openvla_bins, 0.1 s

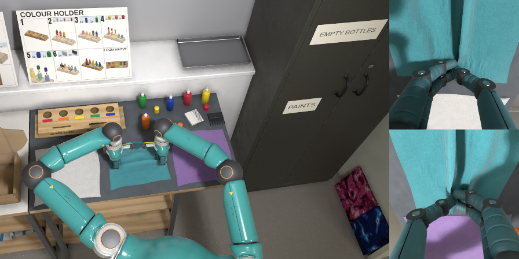R -142 122 1704, -12 55 83, -21 -83 52, 0, tips 0 -4 141, 12 6 144, -12 8 144. L -324 140 1685, -10 56 82, 20 82 -53, 0, tips 0 2 145, 12 -4 147, -12 -3 147. Base. Camera 1526, 11 -55 -83

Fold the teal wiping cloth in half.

128 128 128 128 128 128 0 128 128 128 128 128 128 128 128 128 128 127 126 128 128 128 0 128 124 124 128 132 125 128 131 125 128 128 128
